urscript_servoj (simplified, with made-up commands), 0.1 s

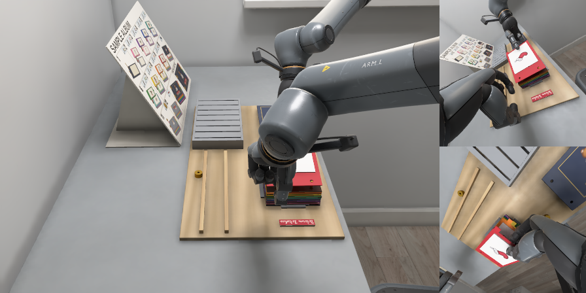R joints 51 61 -69 113 96 -48 132, 497 -21 96, -11 96 -27, 7 -26 -96, 0, tips 17 39 123, 24 55 125, 6 55 124, -13 42 57. L joints 81 78 -99 109 123 -33 -48, 529 199 107, -1 0 -100, -30 95 0, 11, tips 18 -27 108, 26 -65 109, 6 -44 75, -13 -40 67. Torso joints 671. Base. Camera 551 816 582, 10 -84 -53, -99 -11 -1
right: servoj([0.8938, 1.0606, -1.2081, 1.9666, 1.6711, -0.8343, 2.3031])
right: rq_move(255)
right: set_thumb([0.017, 0.039, 0.123])
right: set_index([0.024, 0.055, 0.125])
right: set_middle([0.006, 0.055, 0.124])
right: set_ring([-0.013, 0.042, 0.057])
left: servoj([1.4170, 1.3633, -1.7257, 1.9104, 2.1496, -0.5801, -0.8410])
left: rq_move(226)
left: set_thumb([0.018, -0.027, 0.108])
left: set_index([0.026, -0.065, 0.109])
left: set_middle([0.006, -0.044, 0.075])
left: set_ring([-0.013, -0.040, 0.067])
set_torso([0.671])
set_base([0.000, 0.000, 0.0000])

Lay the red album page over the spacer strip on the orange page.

right: servoj([0.8889, 1.0657, -1.2085, 1.9713, 1.6698, -0.8309, 2.3012])
right: set_thumb([0.019, 0.056, 0.116])
right: set_index([0.023, 0.046, 0.121])
right: set_middle([0.006, 0.046, 0.121])
right: set_ring([-0.013, 0.041, 0.057])
left: rq_move(225)
left: set_index([0.025, -0.065, 0.109])
left: set_ring([-0.013, -0.041, 0.066])
set_base([0.000, 0.000, -0.0004])
